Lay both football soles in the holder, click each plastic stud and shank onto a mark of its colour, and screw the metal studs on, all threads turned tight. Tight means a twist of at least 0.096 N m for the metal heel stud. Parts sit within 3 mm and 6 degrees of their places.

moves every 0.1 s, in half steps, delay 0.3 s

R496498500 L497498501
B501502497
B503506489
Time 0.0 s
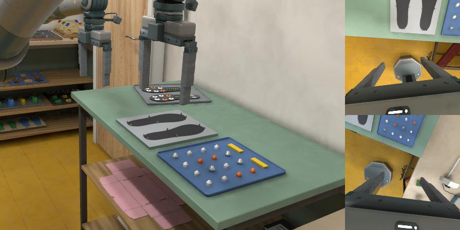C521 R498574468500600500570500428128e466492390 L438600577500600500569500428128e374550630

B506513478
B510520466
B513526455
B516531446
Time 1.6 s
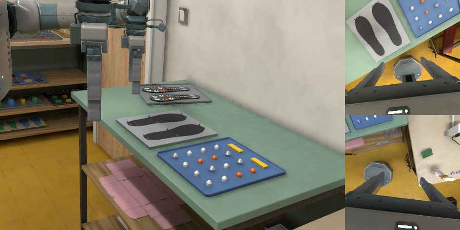C521 R461574439500600500516500401128e393493393 L474600563500600500516500401128e449550643

L496498502 B512524458
B509517469
B505511480
hold
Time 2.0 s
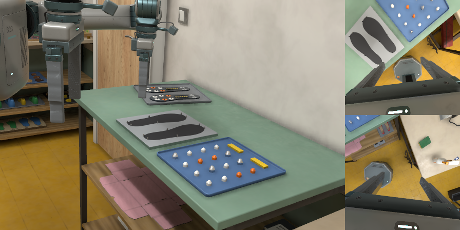C521 R449574436500600500499500400128e373493402 L483600556500600500499500400128e472550638

hold
hold
hold
hold
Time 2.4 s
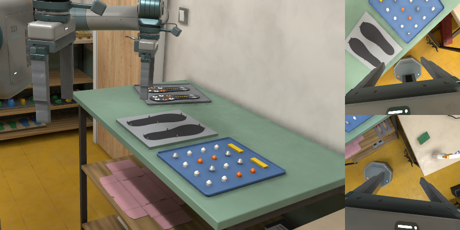C521 R445574435500600500494500400128e365493406 L485600553500600500494500400128e480550636

hold
hold
hold
hold
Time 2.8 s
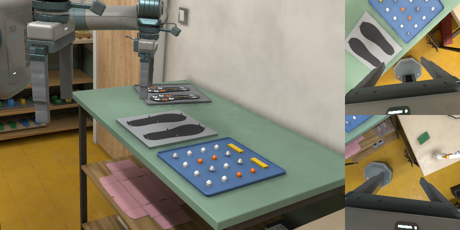C521 R445574435500600500494500400128e366492406 L484600553500600500494500400128e480550636

L508510542500498500460e489482542
L520522584500494500460e477484582
L529532620500492500460
L529534631500490500478
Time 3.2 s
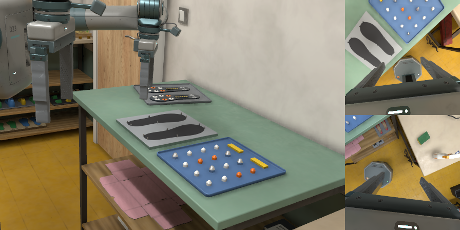C521 R445574435500600500494500400128e366492406 L484600553500600500494500400128e480550636

L529534631500490500500
L530536629500490500500
L529536627500492500500
L531536628500492500500
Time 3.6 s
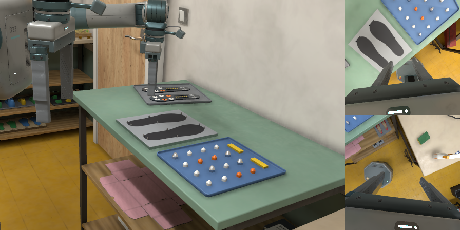C521 R445573435500600500494500400128e366493406 L489605571500600500498500400067e475549651

L530536629500490500500
L531534632501490498500
L529534631501490498500e438514582
L530534629501492498500e436512576
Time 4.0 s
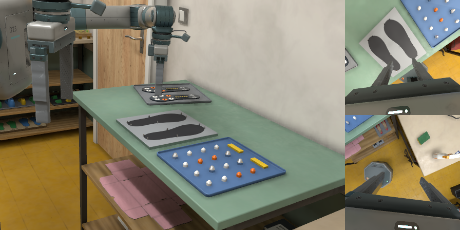C521 R445574435500600501494501400128e366493406 L494611592499600500503500400067e467554669

Re506496501 L531534628500490500500e439510568
L531536628500490500500
L530536629502490501500
L530534629501492498500
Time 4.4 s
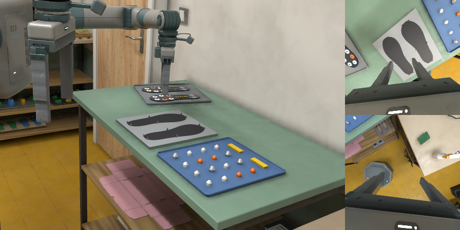C521 R445573435500600500494500400128e366492406 L499617613500600500509500400067e456557683

L530534629501492498500
L528536628501490498500
L531534628501490498500
L531536628501490498500
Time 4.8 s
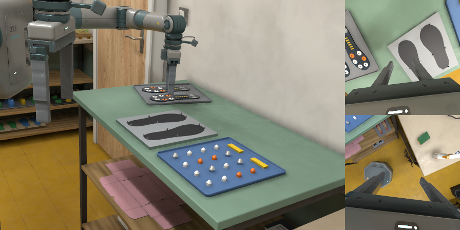C521 R445574435500600500494500400128e366493406 L505623634499600499514500401067e446559693

L531536628503490499500
L529534627503490499500
L529534627501492498500
L531532628501492498500
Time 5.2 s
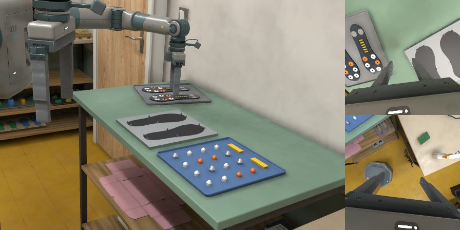C521 R445574435500600500494500400128e366492406 L510629655500600499519500402067e438561699

L531528628501492498500
L531526628501490498500
L529532627501490498500
L529536620503490499500
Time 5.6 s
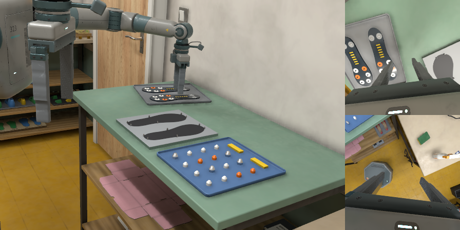C521 R445574435500600500494500400128e366492406 L515635676500600499524500403067e435563702

L519530586
L509518547
L502504515
L499498502501500498500
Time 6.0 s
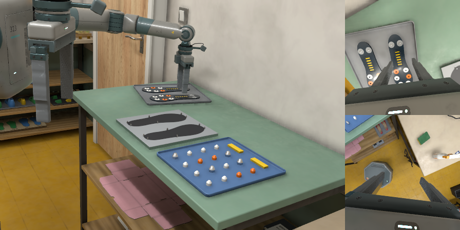C521 R445573435500600500494500400128e366492406 L520640696499600499529499404067e435565701

hold
hold
L502518497
L505536496
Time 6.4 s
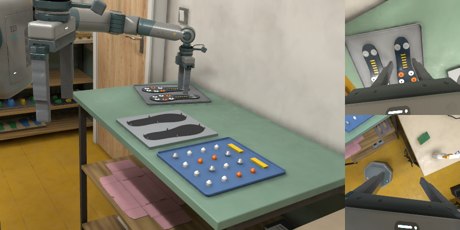C521 R445573435500600500494500400128e366492406 L521642700500600500530500405067e436566700

L505544496
L501536498
L499522497
L498508499500500500460
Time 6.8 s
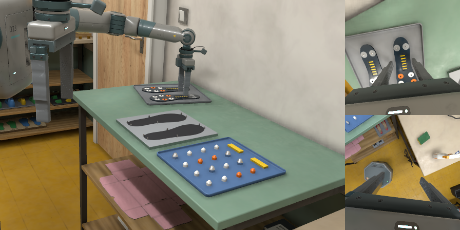C521 R445573435500600500494500400128e366492406 L522645700500600500530500405067e437567700

L498502499500500500460
L498498499500500500460
L498498499500500500490
L498498499500500500490
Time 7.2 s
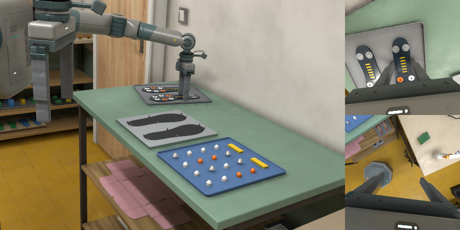C521 R445573435500600500494500400128e366492406 L522649699500600500530500405059e438569699

L498496499500500500490
L497490501
L497476501
L497460493500496500500
L491444460500470500500
L486438422500438500500
L482450394500414500500
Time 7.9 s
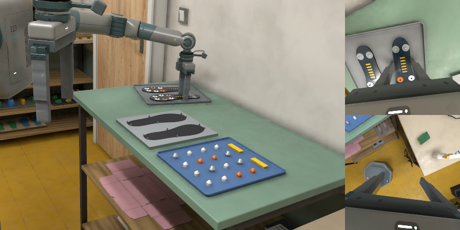C521 R445574435500600500494500400128e366492406 L522648700500600500530500405058e438569699

L479466383500406500500
L478482380499402502500e509496493
L479492378497402501500e516500489
L479496378497400501500e521500484
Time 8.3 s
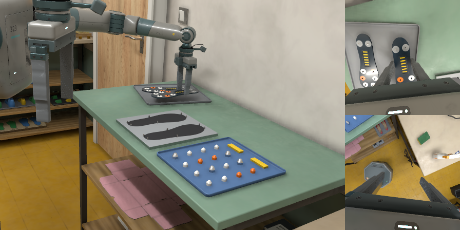C521 R445573435500600500494500400128e366492406 L521640690500600501554500416058e436566701

L477498377497400501500e523508481
L477498377498400499500
L477498377500402500500
L478498380499402502500
